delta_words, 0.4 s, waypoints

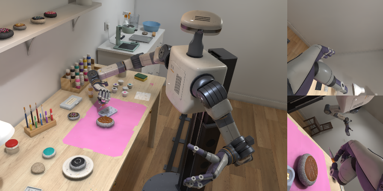R -174 909 1383, 3 71 -70, 73 -49 -47, 0, tips 18 35 106, 19 54 108, 7 44 67, -9 41 60, -21 40 55. L 202 628 640, -98 -17 4, 11 -42 90, 96, tips 15 12 123, 21 -106 124, 4 -106 125, -13 -107 122, -28 -104 102. Base. Camera 1030, 4 51 86, 100 -8 0

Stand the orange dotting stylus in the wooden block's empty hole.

R left 44 up 23 near 6 cw 21 tipright 16 open 1t501503498i500497498m500500500r500500500l500500500 L right 0 B500500500
